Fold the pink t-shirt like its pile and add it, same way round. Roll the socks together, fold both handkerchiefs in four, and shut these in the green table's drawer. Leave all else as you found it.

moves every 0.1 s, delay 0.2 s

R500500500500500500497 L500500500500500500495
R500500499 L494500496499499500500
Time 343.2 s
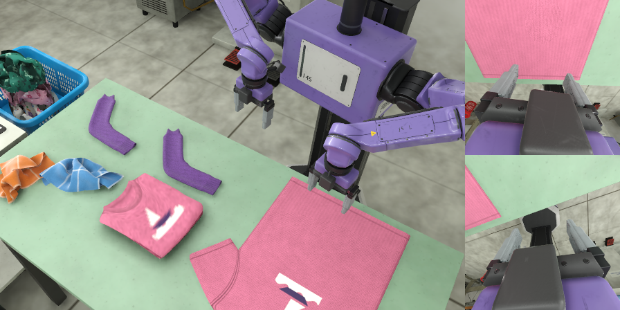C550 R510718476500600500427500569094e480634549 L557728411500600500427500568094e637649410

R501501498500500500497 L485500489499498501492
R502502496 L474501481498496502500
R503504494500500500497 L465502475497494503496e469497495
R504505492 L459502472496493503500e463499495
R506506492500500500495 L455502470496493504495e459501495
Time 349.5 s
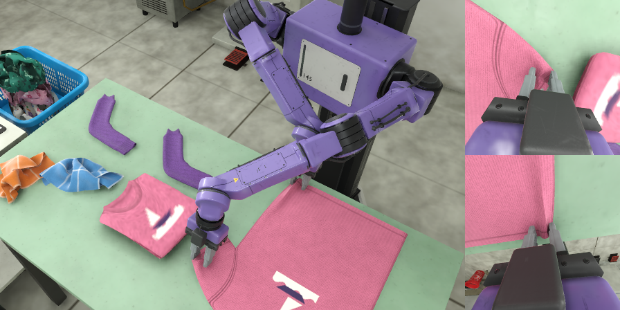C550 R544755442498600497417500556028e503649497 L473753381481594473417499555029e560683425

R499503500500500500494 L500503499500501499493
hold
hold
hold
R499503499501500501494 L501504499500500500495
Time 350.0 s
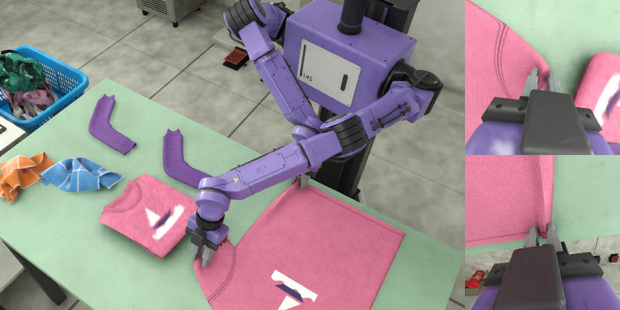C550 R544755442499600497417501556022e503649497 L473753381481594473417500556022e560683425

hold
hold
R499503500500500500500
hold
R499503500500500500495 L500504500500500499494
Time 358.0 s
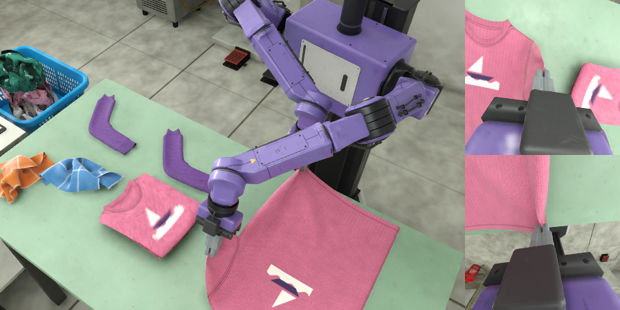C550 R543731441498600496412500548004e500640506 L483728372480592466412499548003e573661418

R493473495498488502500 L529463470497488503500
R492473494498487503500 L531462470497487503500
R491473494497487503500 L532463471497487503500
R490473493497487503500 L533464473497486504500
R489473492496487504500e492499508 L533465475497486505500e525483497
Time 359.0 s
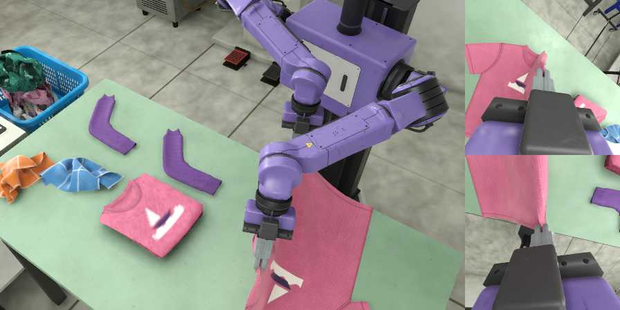C550 R534706435491598484401493510004e494637514 L511695347484585450401488511003e595644415

R475471483491484512500e491500508 L535467478495484509500e525488503
R476474484491485512500 L532470480495484509500
R478478485492487510500 L528475483495486508500
R481482488493489509500 L523480486496489507500
R488488492 L515488492
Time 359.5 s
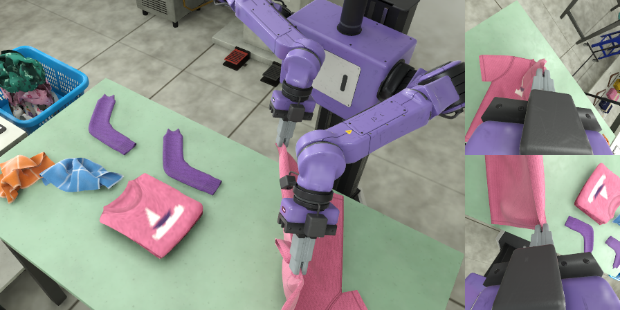C550 R523693428480593468404475488004e491637518 L527680337486579440404474488003e605638417

R495495497498497503500 L506494497499497502500
R499499499
hold
hold
hold
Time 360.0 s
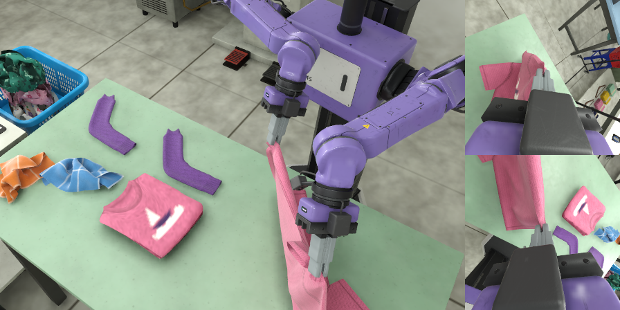C550 R519690425477590462407469482004e490637519 L532676335487577437407469482003e608637418

hold
hold
hold
hold
hold
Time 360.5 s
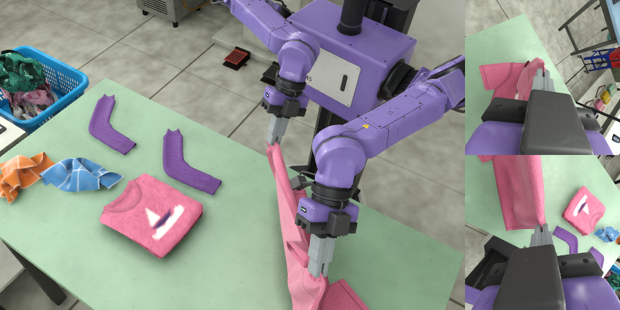C550 R519690425477590462407469482004e490637519 L532676335487577437407469482003e608637418

hold
hold
hold
hold
hold
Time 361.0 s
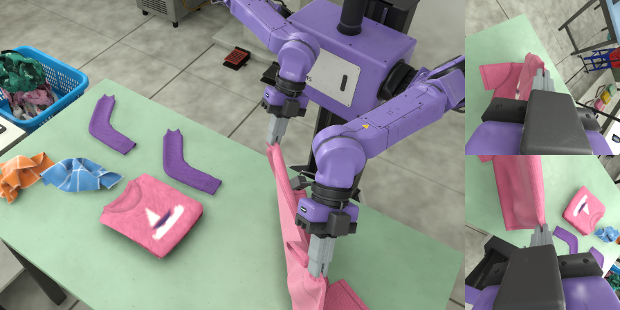C550 R519690425477590462407469482004e490637519 L532676335487577437407469482003e607637418

hold
hold
hold
hold
hold
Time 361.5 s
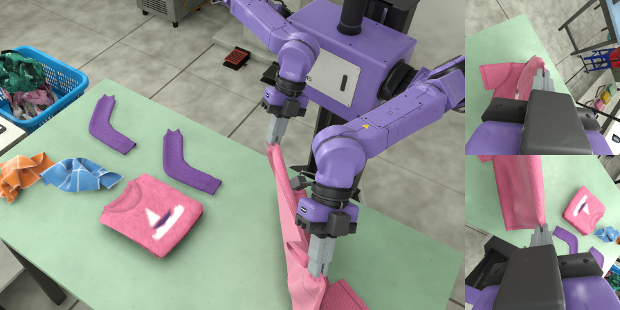C550 R519690425477590462407469482004e490637519 L532676335487577437407469482003e607637418

hold
hold
hold
hold
hold
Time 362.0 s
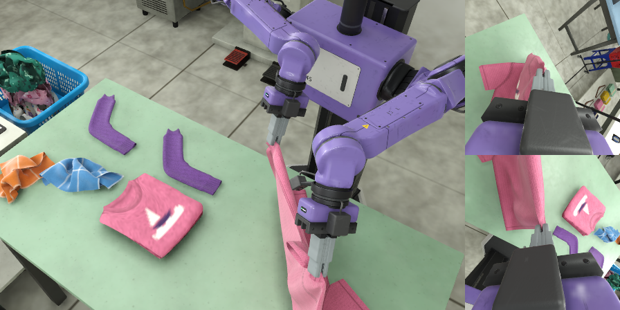C550 R519690425477590462407469482004e490637519 L532676335487577437407469482003e607637418

hold
hold
hold
hold
hold
hold
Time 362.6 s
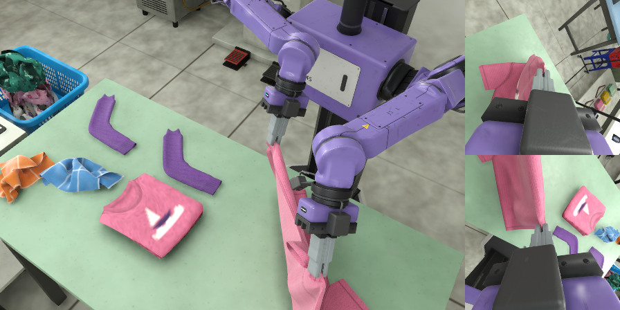C550 R519690425477590462407469482004e490637519 L532676335487577437407469482003e607637418

hold
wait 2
R500498500 L501498500
R500494500e499495500 L501494500e501495499
R500487501e499489500 L500487500e501488499
R500481501e499481500 L500480500e500481499
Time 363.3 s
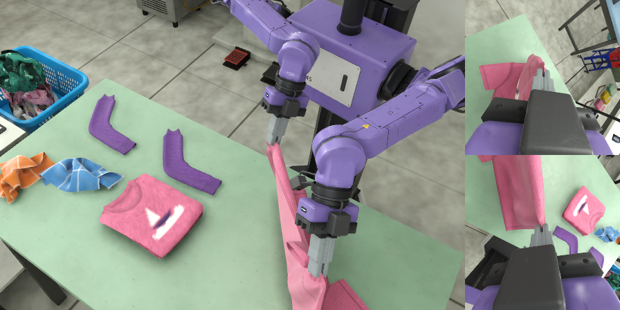C550 R519689425477590462407469482004e490637519 L532675335487577437407469482003e608637418

R500475501e500476500 L500475500e499476500
R500470500e501473501 L500470501e499474501
R500469500e501473501 L500470501e499474501
R500471500e501474501 L500471500e499474501
R500473501e500474501 L500473500e500474501
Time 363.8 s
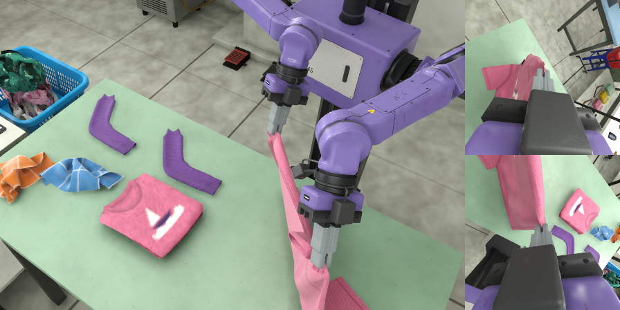C550 R519678425477590462407469482004e490626519 L532664335487577437407469482003e607627418

R500474500e500474500 L500474500e500474500
R500474500e500474500 L500474500e500474500
R500474500e500474500 L500474500e500474500
R500474501e500474500 L500474500e500474500
R500474501e500474500 L500474501e500474500
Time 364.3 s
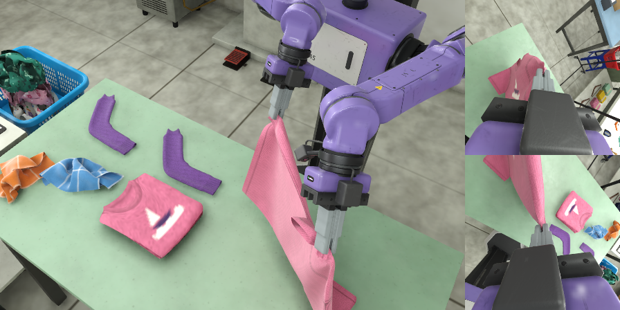C550 R519666425477590462407469482004e490615519 L532652335487577437407469482003e607615418

R500475500e500475500 L500474501e501474500
R500475500e500475500 L500475500e501474500
R500475500e500475500 L501475500e500474500
R500475500e500475500 L501475500e500475500
R500475500e500475500 L500475500e500475500
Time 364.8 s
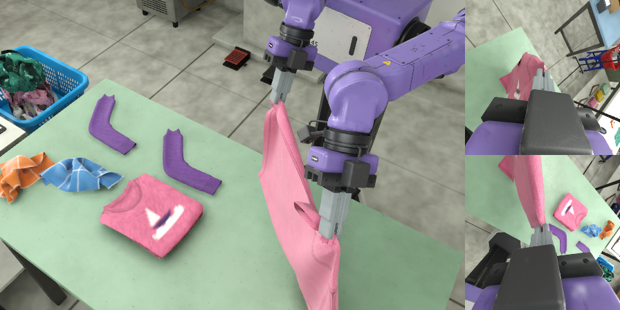C550 R519654425477590462407469482004e490603519 L532641335487577437407469482003e607603418

R500475501e500475500 L500474500e500475500
R500477501e499475500 L500476500e500475500
R500481501e498477499 L500481501e501475499
R500487500e498484499 L500488501e501482499
L500494500
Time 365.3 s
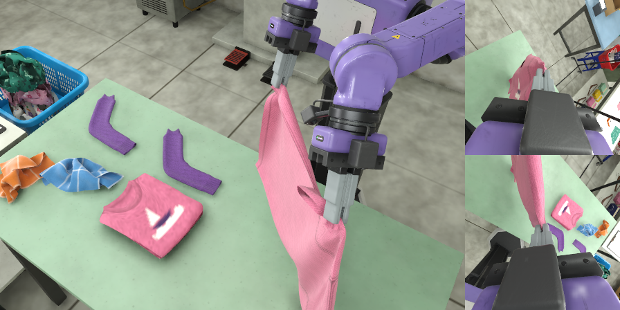C550 R519644425477590462407469482004e490592519 L532630335487577437407469482003e608592418

R500498500
hold
L500499500
hold
hold
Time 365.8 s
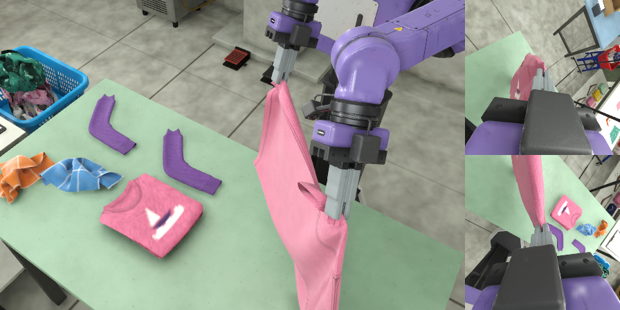C550 R519642425477590462407469482004e489590519 L532629335487577437407469482003e608590418

hold
hold
hold
hold
hold
hold
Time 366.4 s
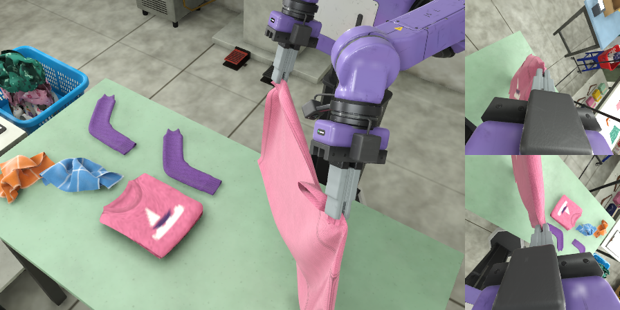C550 R519642425477590462407469482004e489590519 L532628335487577437407469482003e608590418

hold
hold
R493498492498497504500 L505498496498497503500
R485497483496494507500 L510495492497494506500
R478495473494491511500 L516493487496491510500
R474494467492489513500e495511491 L519492484495489511500
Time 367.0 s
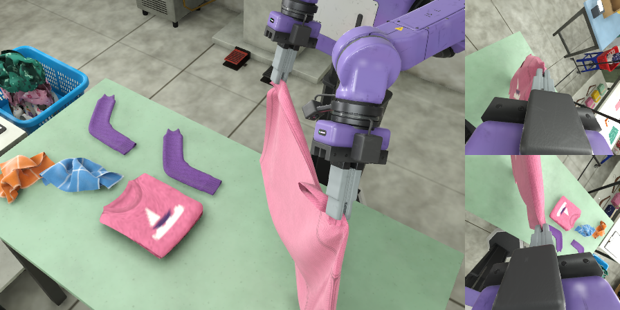C550 R516642423475588460409465480004e489591518 L533628333486575435408465479003e609589418

R470493463491488515500e494513489 L521492481494488513500
R468493460491488517500e494515488 L521492480494487514500
R467493459491488517500e495515488 L520491481494487514500
R468494459491488517500e496515487 L518493482494487514500
R470495461492488517500e496515488 L515494484495488514500
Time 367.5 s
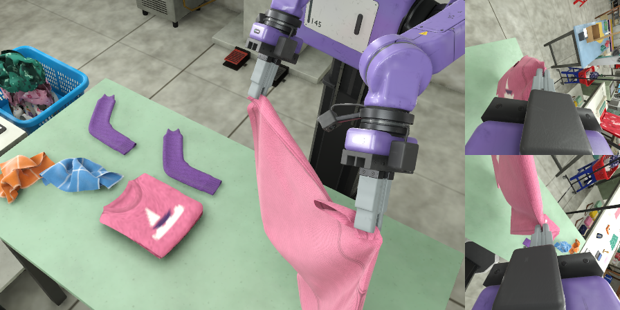C550 R503639406465576445423443470004e488596513 L542624325485567427422446467003e615587419

R473497464493489516500e498515487 L512496486496489514500
R476498467494491516500e501514487 L508497487496491513500
R479499469495492515500 L505498488496492513500
R481499470496492515500 L503499489496492513500
R481499471497493514500 L502499490497492513500
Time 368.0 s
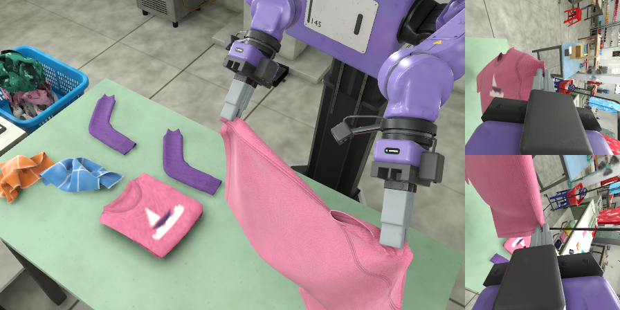C550 R491638390458561433444424466004e487603507 L547623318484558420441429460003e617586420

R481499472497493514500 L501499490497492513500
R482499474496494514500e505514487 L500500490497493513500e497501498
R484500476497494513500 L499500490497494512500
R486500478497494512500 L499500491497495511500
R489500482498495510500 L499500492498495509500
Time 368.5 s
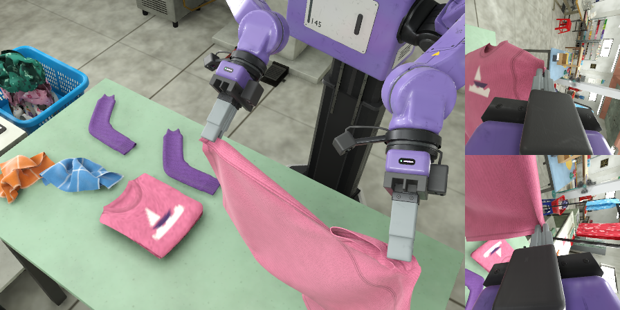C550 R483638378454549426465413464004e490609500 L547623314482551416462418458003e615587420

R492499486498497508500 L499499495498496508500
R496499492499498505500 L499499498
R498499497
L500499500
hold
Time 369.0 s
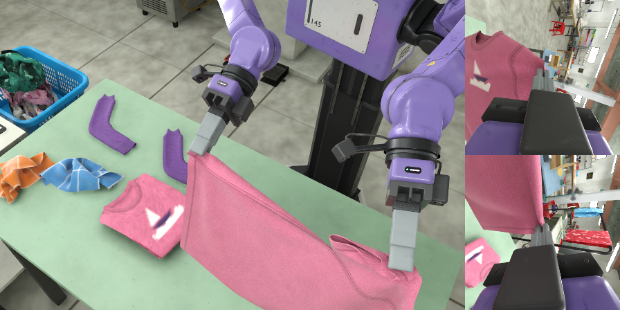C550 R479638372453543423476410464004e492611497 L547623311482547414472413459003e613586420

hold
hold
hold
hold
hold
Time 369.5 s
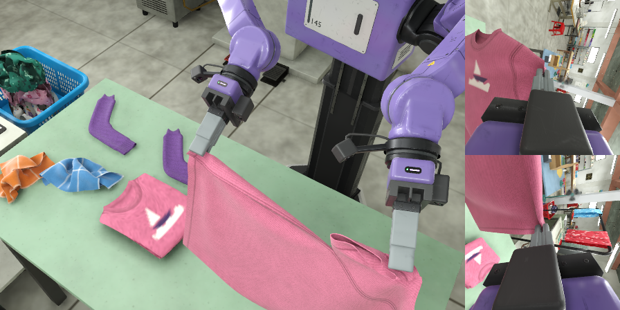C550 R479638372453543423476410464004e492611497 L547623311482547414472413459003e613587420

hold
hold
hold
hold
hold
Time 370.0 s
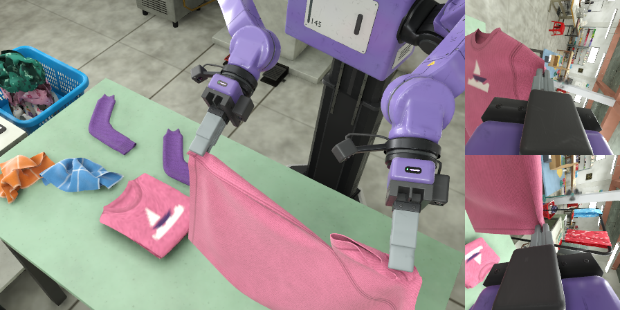C550 R479638372453543423476410464004e492611497 L547623311482547414472413459003e613587420

hold
hold
hold
hold
hold
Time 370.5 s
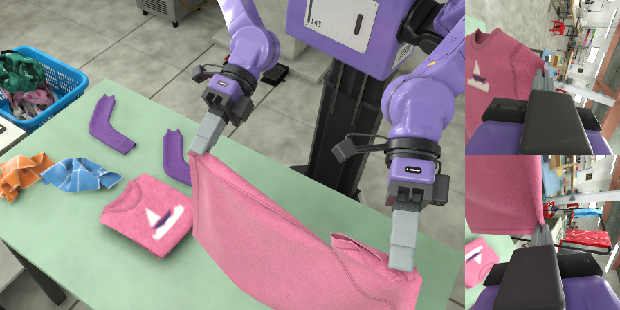C550 R479638372453543423476410464004e492611497 L547623311482547414472413459003e613587420

hold
hold
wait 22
R498498498498500501500 L497498496500500501500
R497497495497500502500 L493497492499500501500
R496497493497500502500 L490495487
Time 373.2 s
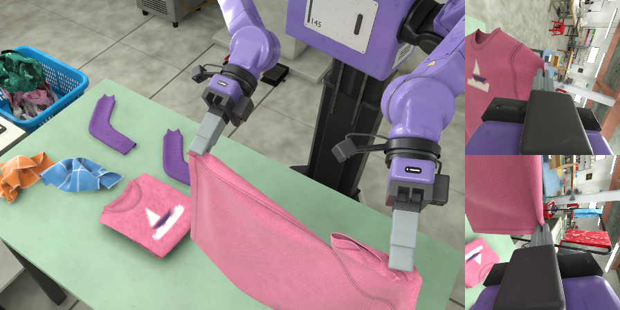C550 R479637372453542423477409465004e492611497 L547622311482547414472413459003e613587420

R495497492497500502500 L489495486498500501500
R495496492497500502500 L489494485
R495496493497500502500 L490494487498500501500
R497496494497500502500 L491494488
R497497495498500502500 L492495490
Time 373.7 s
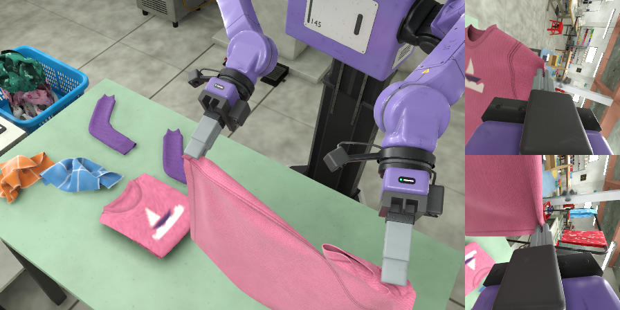C550 R477636368451537421479407469004e494613495 L542620305481546413473412460003e607591416

R498498496498500502500 L494496492499500501500
R498498497
R500500500500500500500 L500499501
R502502503502500499500 L504500506501500499500
R505505507504500497500 L509501512502500498500
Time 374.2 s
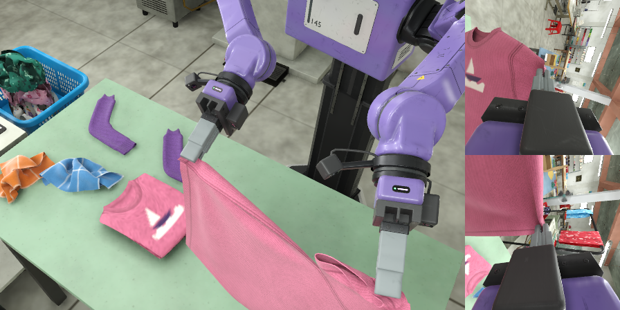C550 R476635366451535420481406471004e495614494 L539619301481545413474412461003e604594414

R507507510506500496500e494500503 L512504516504500498500e517491505
R508509512507500495500 L515506520505500498500
R508512513508500495500 L516508522505500497500
R509514513508500494500 L516509523505500496500
R509517514509500494500 L516512524506500496500
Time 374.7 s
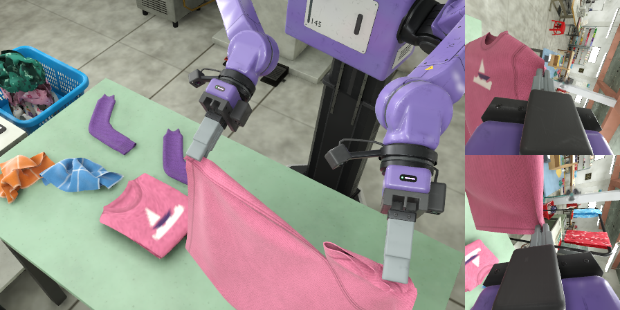C550 R479639370453544424475410463004e493614496 L545621308482549415471415457003e611589417

R509521515509500494500 L516517525506499496500
R510527516510500494500 L517524526507499496500e519492509
R510532517510500494500 L518530527507500496500e519493508
R511536519510500494500 L519534528507500496500e519494508
R513537520510500493500 L520536529507500496500e516494509
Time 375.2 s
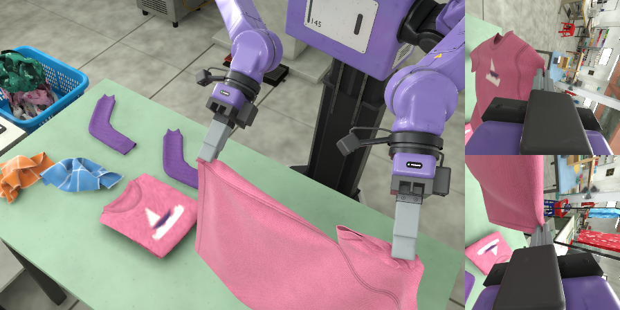C550 R483649377458559431467419451004e490613497 L552630320485558420466421449003e619585422

R514537522510500494500 L520536530507499495500e514495509
R514537524509500494500 L520536531508499495500
R516538526509500494500e489506506 L520537531508500495500
R518539527509500494500 L521538532508500495500
R519540528509500494500 L521539533508500495500
